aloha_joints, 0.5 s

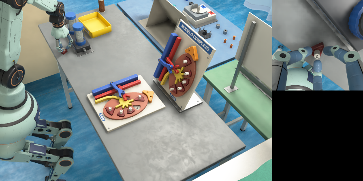R joints -54 6 124 -13 44 120, 208 294 38, -1 0 -100, 55 -84 0, 26, tips 0 -21 147, 18 11 147, -18 10 146. Torso joints 135. Base. Camera 344 -1094 1104, 14 67 -73, 98 -20 0
[-0.940, 0.098, 2.171, -0.231, 0.767, 2.091, 0.18, 0.000, -0.021, 0.147, 0.018, 0.011, 0.147, -0.018, 0.010, 0.146, 0.135, 0.000, 0.000, 0.000]

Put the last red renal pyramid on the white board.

[-0.939, 0.102, 2.175, -0.234, 0.757, 2.093, 0.06, 0.000, -0.011, 0.147, 0.010, 0.006, 0.147, -0.011, 0.006, 0.146, 0.135, 0.000, 0.000, 0.000]
